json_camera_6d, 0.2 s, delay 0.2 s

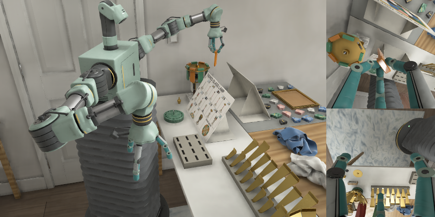R -59 168 927, 3 87 49, 28 -47 83, 142, tips 0 -82 147, 71 41 147, -71 41 147. L 333 -369 1797, 10 89 44, 90 11 -42, 9, tips 0 20 147, 6 -6 144, -7 -6 143. Base. Camera 969, -3 -87 -49
{"right": {"position": [-0.059, 0.168, 0.927], "rotation": [-0.958, -0.115, 0.261, 0.284, -0.473, 0.834], "gripper": 0.142, "thumb": [0.000, -0.082, 0.147], "index": [0.071, 0.041, 0.147], "middle": [-0.071, 0.041, 0.147]}, "left": {"position": [0.333, -0.369, 1.797], "rotation": [0.423, -0.441, 0.792, 0.901, 0.113, -0.419], "gripper": 0.009, "thumb": [0.000, 0.020, 0.147], "index": [0.006, -0.006, 0.144], "middle": [-0.007, -0.006, 0.143]}, "base": [0.000, 0.000, 0.000]}

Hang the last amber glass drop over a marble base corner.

{"right": {"position": [-0.059, 0.168, 0.927], "rotation": [-0.958, -0.115, 0.262, 0.284, -0.474, 0.833], "gripper": 0.142, "thumb": [0.000, -0.082, 0.147], "index": [0.071, 0.041, 0.147], "middle": [-0.071, 0.041, 0.147]}, "left": {"position": [0.294, -0.374, 1.884], "rotation": [0.528, -0.424, 0.736, 0.842, 0.147, -0.519], "gripper": 0.000, "thumb": [0.000, 0.008, 0.141], "index": [0.000, 0.002, 0.139], "middle": [-0.002, 0.001, 0.139]}, "base": [0.000, 0.000, 0.000]}
